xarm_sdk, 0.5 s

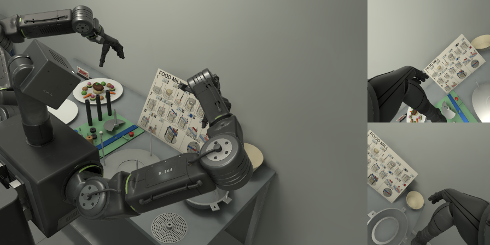R 539 -192 401, 0 0 -100, 100 0 0, 81, tips 13 -11 103, 20 89 104, 5 90 105, -8 34 56, -18 33 50. L 502 267 451, 0 0 -100, -100 0 0, 81, tips 13 10 103, 18 -89 104, 3 -90 105, -11 -90 102, -24 -88 86. Base. Camera -222 -687 1063, 62 50 -60, 66 -75 5
right.set_servo_cartesian([538.8, -192.5, 400.7, -179.8, -0.3, 89.9])
right.set_gripper_position(850)
right.move_thumb(12.6, -10.6, 103.2)
right.move_index(19.8, 88.9, 104.3)
right.move_middle(5.2, 89.6, 105.3)
right.move_ring(-8.3, 33.8, 55.5)
right.move_little(-18.1, 32.7, 50.0)
left.set_servo_cartesian([502.0, 267.0, 451.0, 179.8, 0.2, -90.0])
left.set_gripper_position(850)
left.move_thumb(12.6, 10.4, 103.3)
left.move_index(17.7, -89.0, 104.3)
left.move_middle(3.4, -89.5, 105.2)
left.move_ring(-10.5, -90.1, 102.1)
left.move_little(-23.7, -87.9, 85.7)
base.move(0.0, 0.0, 0.0)

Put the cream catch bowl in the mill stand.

right.set_servo_cartesian([537.4, -188.1, 402.0, -180.0, 0.1, 89.9])
right.move_thumb(12.5, -10.3, 103.3)
right.move_index(19.9, 89.0, 104.3)
right.move_middle(4.8, 89.6, 105.3)
right.move_ring(-8.3, 34.1, 55.3)
right.move_little(-18.0, 33.0, 49.6)
left.set_servo_cartesian([500.6, 271.6, 450.6, 180.0, -0.1, -90.0])
base.move(-0.9, 0.5, 0.1)
